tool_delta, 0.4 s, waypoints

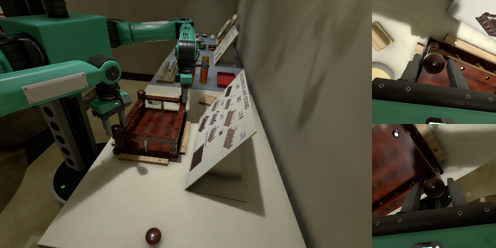R -221 404 518, 0 100 1, -51 0 -86, 50. L 13 404 773, 0 100 0, 11 0 -99, 51. Base. Camera 514, 3 58 81, 100 -5 0

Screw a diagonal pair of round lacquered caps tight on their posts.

R500499500500500397500 L499499499500500397500 B500500500
